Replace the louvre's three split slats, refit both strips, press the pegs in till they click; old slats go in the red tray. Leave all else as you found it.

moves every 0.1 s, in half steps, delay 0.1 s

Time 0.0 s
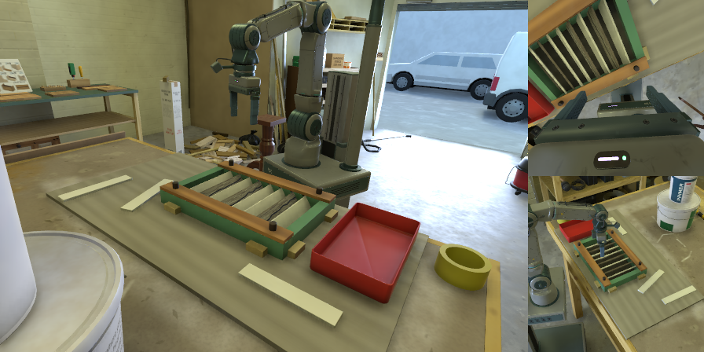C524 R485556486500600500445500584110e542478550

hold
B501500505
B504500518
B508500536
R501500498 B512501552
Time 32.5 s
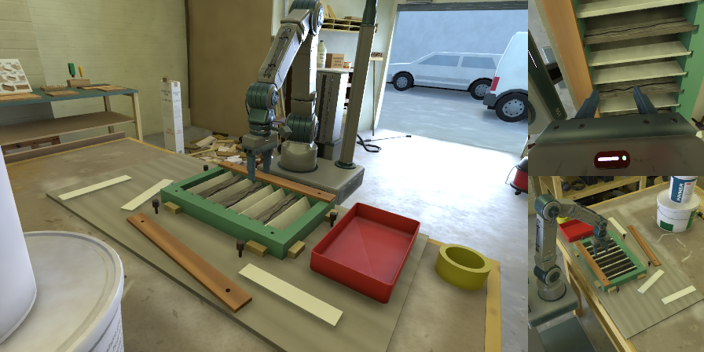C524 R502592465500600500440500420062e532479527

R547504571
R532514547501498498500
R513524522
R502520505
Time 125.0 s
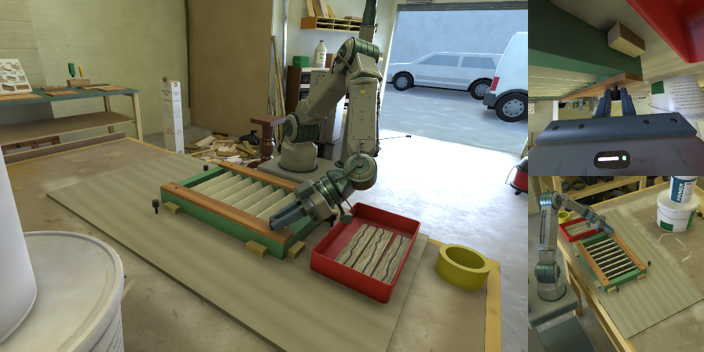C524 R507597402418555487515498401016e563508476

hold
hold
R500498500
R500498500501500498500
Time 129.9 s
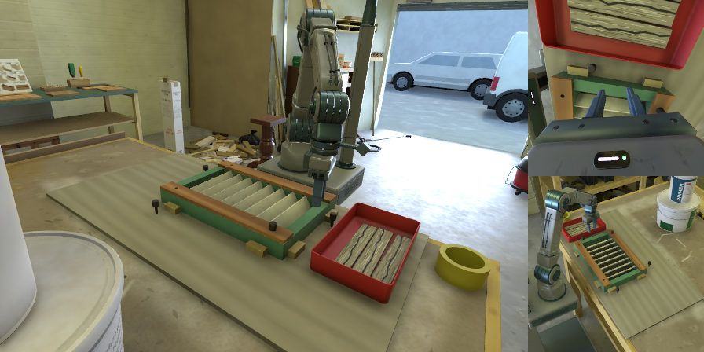C524 R540590422500600499458499409038e538488498

R559504538503532499500
R544512529501524498500
R525522517500514500500
R511530505
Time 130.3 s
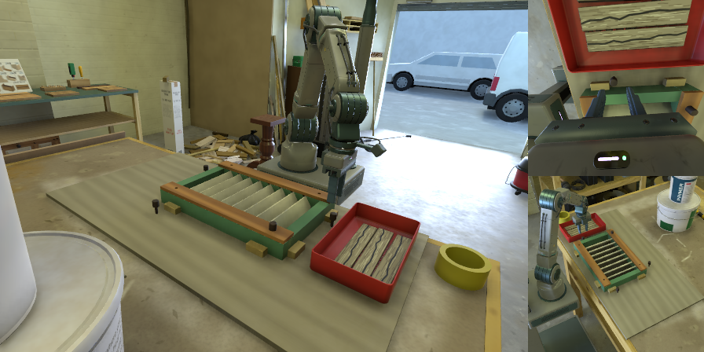C524 R550593429500600500442500418038e542487501

R504532502
R500520500
R500506500
hold
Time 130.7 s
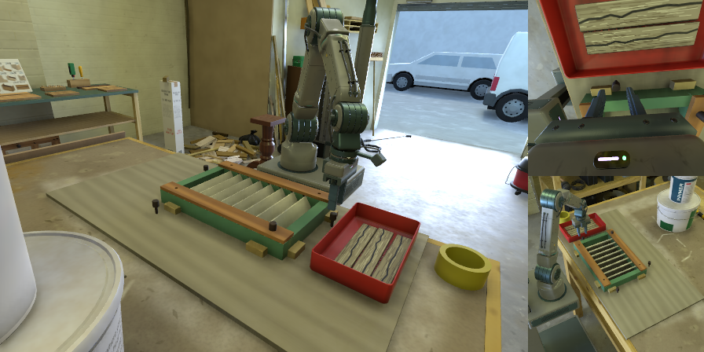C524 R550597429500600500442500419038e542488499

hold
R497518501501500498500
R497536501501502498500
R497542501
R500536500e509510482
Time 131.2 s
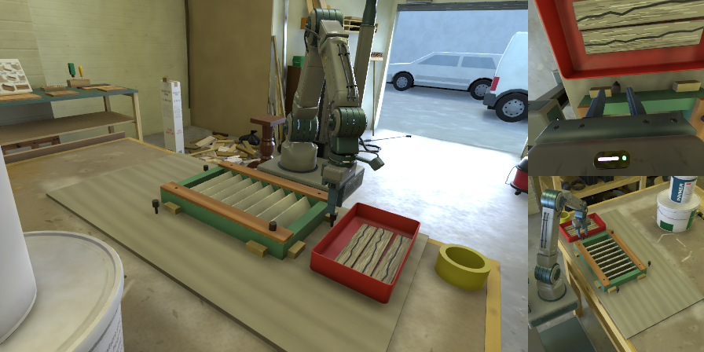C524 R550602429500600501441501419038e542490496

R500522500
hold
hold
R499498502500500500462
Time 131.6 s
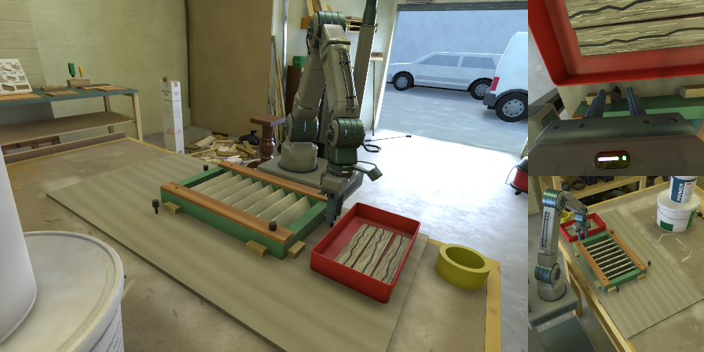C524 R550606429500600501441501419038e543491494

hold
hold
hold
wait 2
R500482500
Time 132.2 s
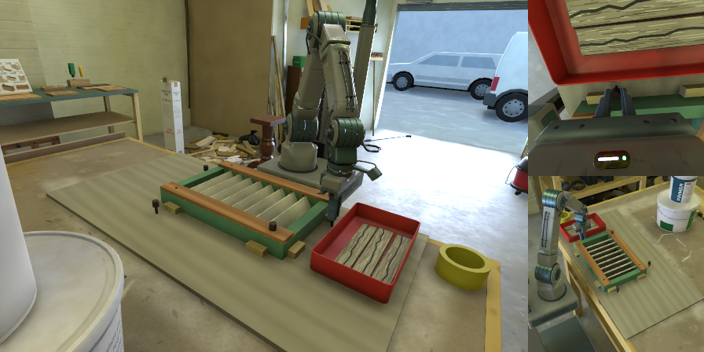C524 R550606429500600501441501419016e543491494

R500458500
R498430504
R496414512
R490432538
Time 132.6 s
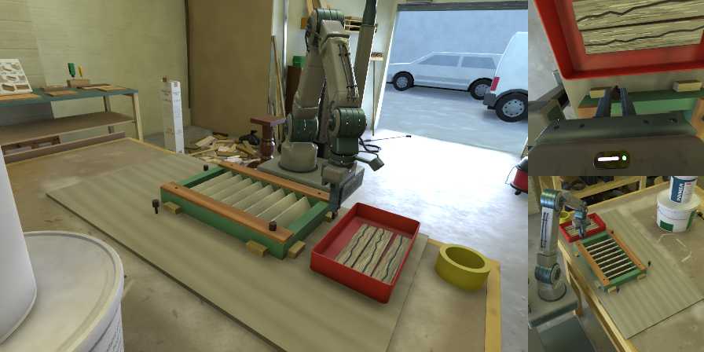C524 R550595429500600500441501419016e542486502

R482464567
R476488589500500500500
R474500592
R481512569
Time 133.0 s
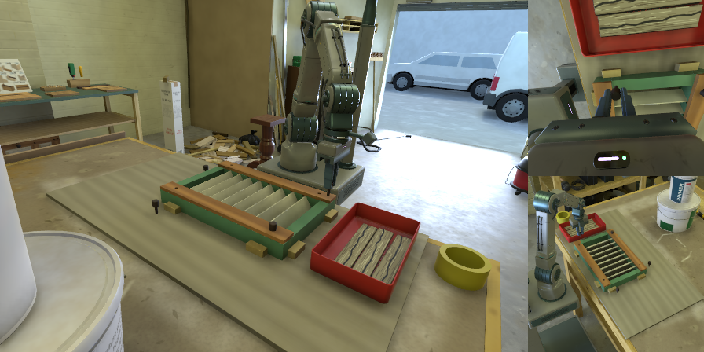C524 R546588444500600500441500419016e539481519

R489518539
R495514515
hold
hold
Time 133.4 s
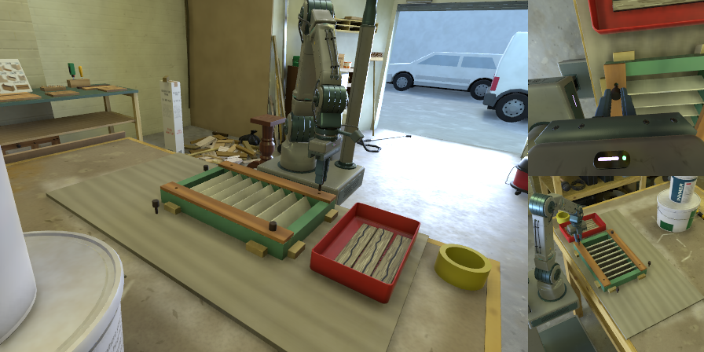C524 R544591452500600500441500419016e539480522

hold
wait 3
R501502498
R503508499
R502514501
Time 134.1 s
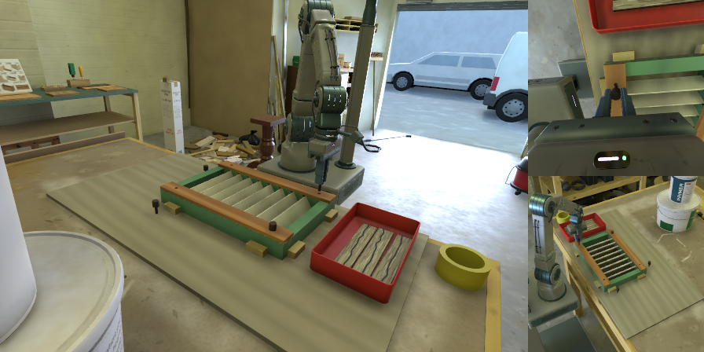C524 R544592452500600500441500419016e539480521

R499520502
R499522502
R500522500
R500522500
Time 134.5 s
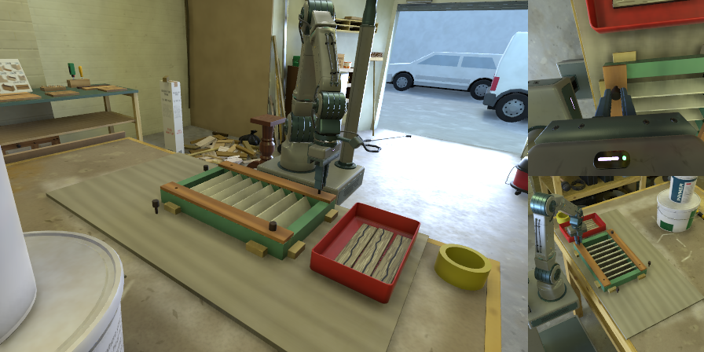C524 R544596452500600500441500419016e539481518

R500524500
R500522500
R502526501
R502520501
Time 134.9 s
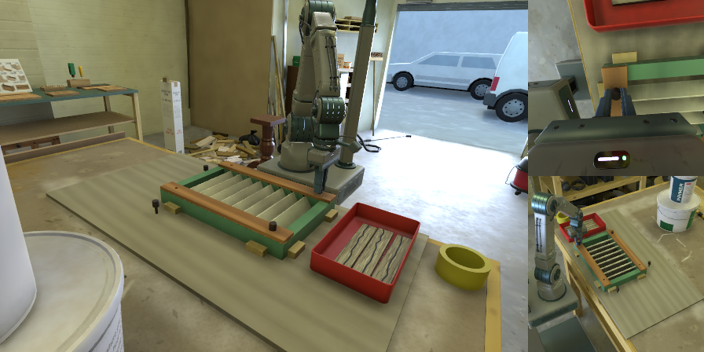C524 R544599452500600500441500419016e539482516

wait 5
R500506500
R500500500500500500522
hold
hold
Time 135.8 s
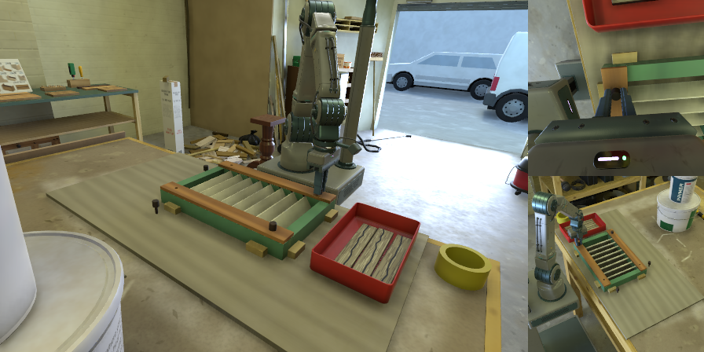C524 R544599452500600500441500419038e539482516

hold
R500498500
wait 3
R500482500
R496464500
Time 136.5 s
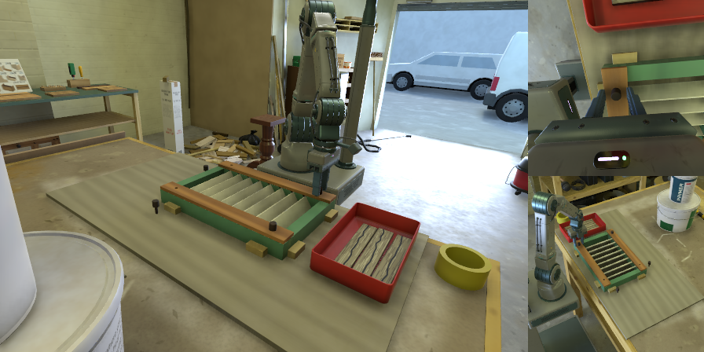C524 R544599452500600500441500419038e539481517

R472460497
R445466493
R419478488
R402492487
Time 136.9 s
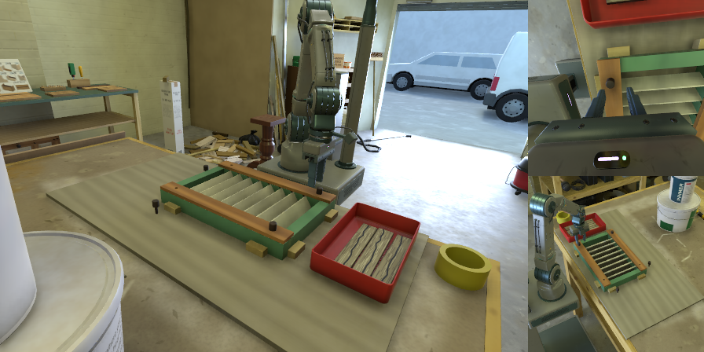C524 R536591451500600500441500419038e537480521

R393500487
R391500486
R391498486
R391500486
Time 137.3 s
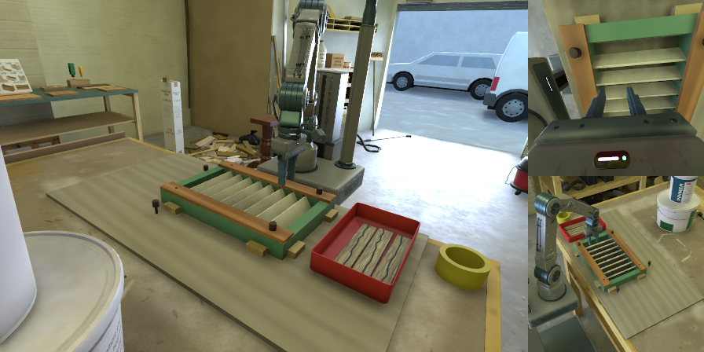C524 R513590447501600500441500419038e532482515

R393500487
R393500487e472514462
R393498487e470518461
R394500485
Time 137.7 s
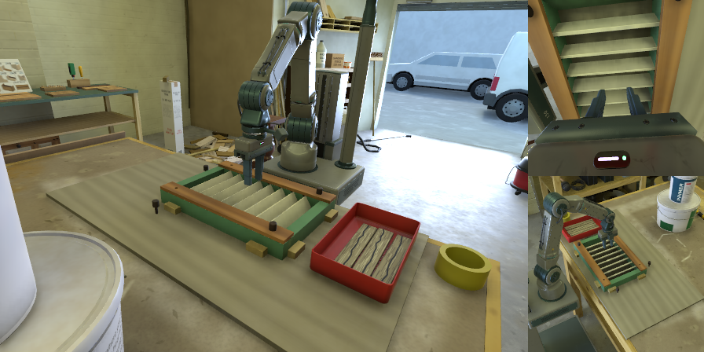C524 R489590444501600500441500419038e525485507

R393500487
R393500487
R393498487
R393498487
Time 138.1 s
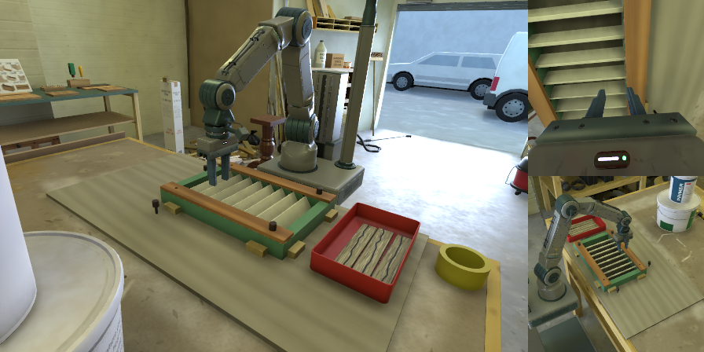C524 R466590441501600500441501419038e515491499

R393500487
R395500486
R395500486
R402504487
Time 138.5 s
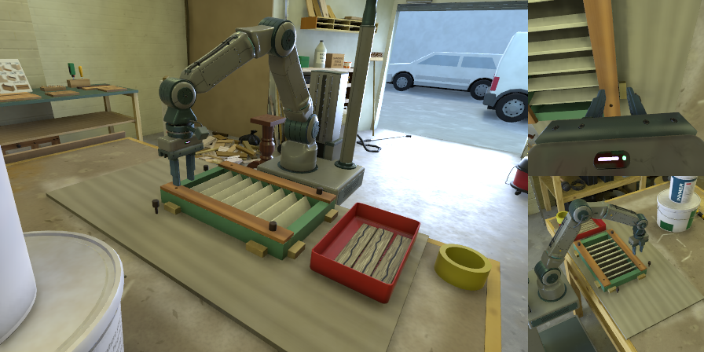C524 R443589438501600500441501419038e501501492

R427514490
R456526494
R481534497e487520485
R496536500
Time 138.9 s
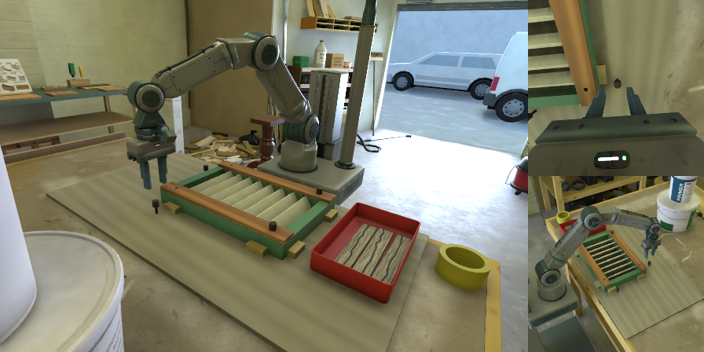C524 R429593436501600500441500419038e493508487

R501522498
hold
R500500500
hold
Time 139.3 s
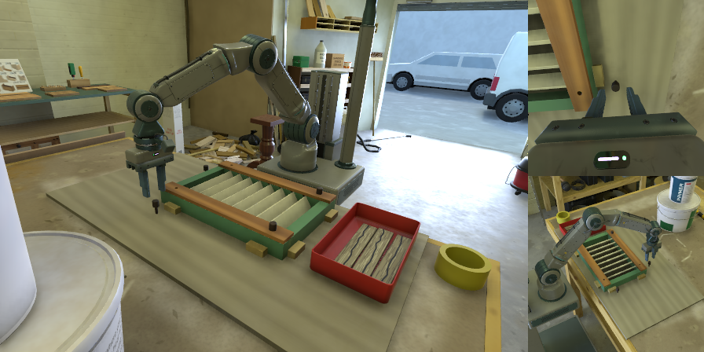C524 R429597436501600499441500419038e493509487

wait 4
R499518502500498500500
R501536503
R499544502
R500538500
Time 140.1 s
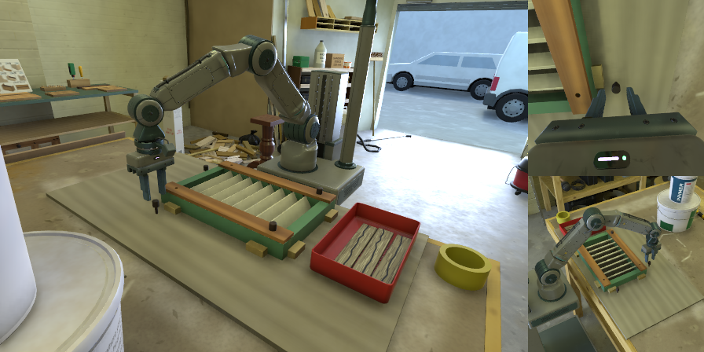C524 R429602436501600500442500419038e492511486

R502522501
R500506500
hold
R500500500500500500462
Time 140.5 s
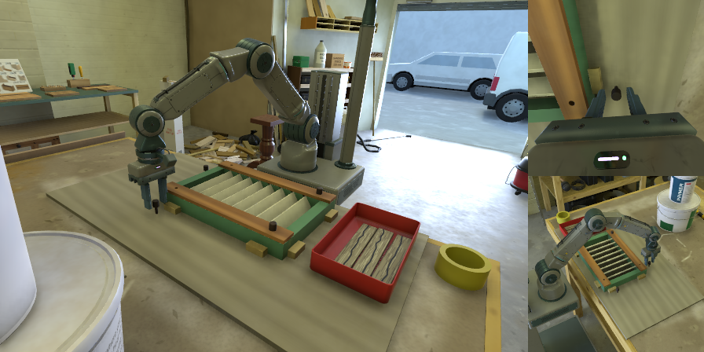C524 R429606436501600499442500419038e491512485

hold
hold
hold
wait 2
R500484500
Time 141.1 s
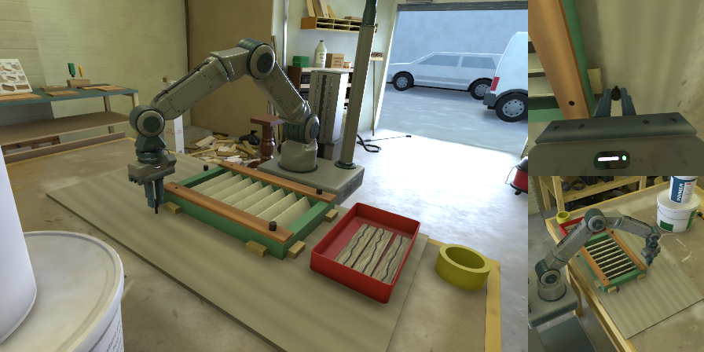C524 R429606436501600499442500419016e491512485

R500464500
R499438502
R502422505
R514430521
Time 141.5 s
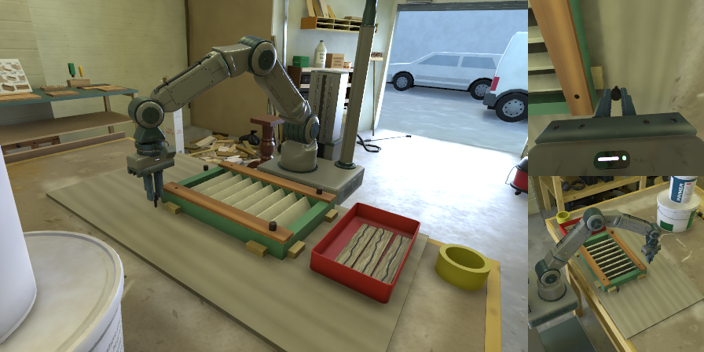C524 R429597436501600499442500419016e494507488

R530452539501500498500
R541478556
R547498563e542454537
R537512547
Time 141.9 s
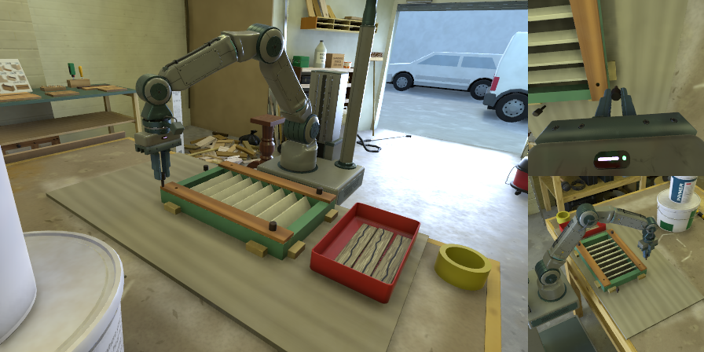C524 R436588446501600499442500419016e501497496

R521516524
R506514510503502499500
hold
R500500500500500500500
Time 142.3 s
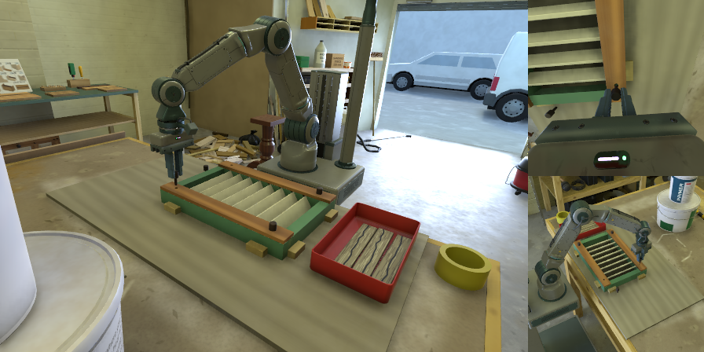C524 R440591451501600500441501419016e503496497

hold
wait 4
R499504502
R499510502499500502500
R500516500
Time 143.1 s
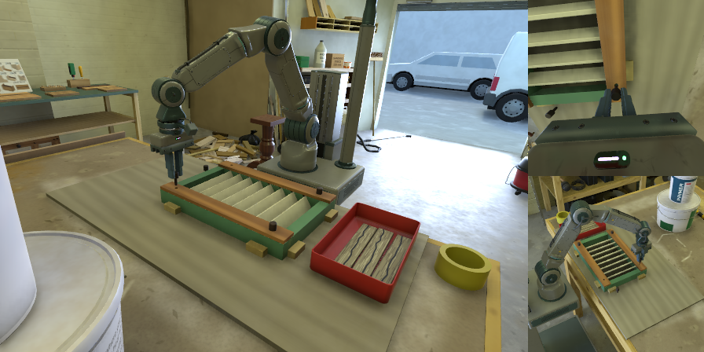C524 R440591451501600500441501419016e503496498

R500520500
R500522500
R500522500
R500522500
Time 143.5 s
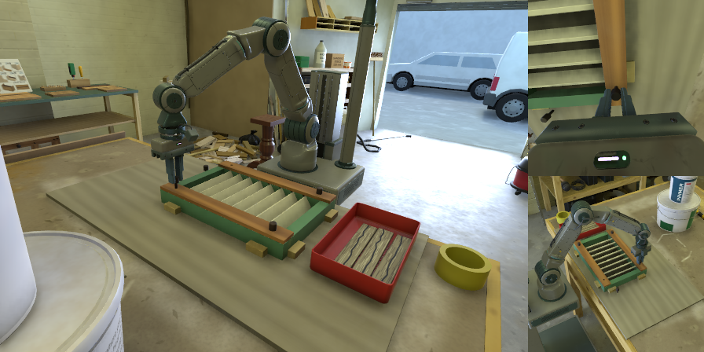C524 R440596451501600500442500419016e502497496

R500522500
R500522500
R500522500
R500516500
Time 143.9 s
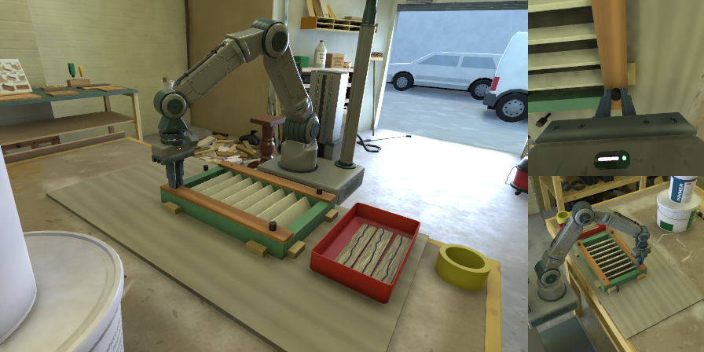C524 R440599451500600499441500419016e501498496

hold
hold
R500508500
R500500500500500500522
hold
